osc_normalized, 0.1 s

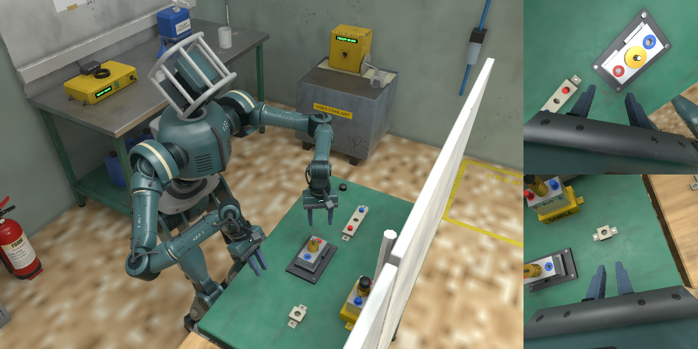R 504 -221 996, 50 1 -87, 2 -100 0, 18. L 522 75 969, 9 -3 -100, -78 -63 -6, 54. Base. Camera 1034 -831 2007, -50 59 -63, 78 63 -3

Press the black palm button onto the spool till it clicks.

[0.000, 0.000, 0.000, 0.000, 0.000, 0.000, 0.66, -0.030, 0.103, -0.013, -0.016, -0.030, 0.106, 0.03, 0.000, 0.000, 0.000]
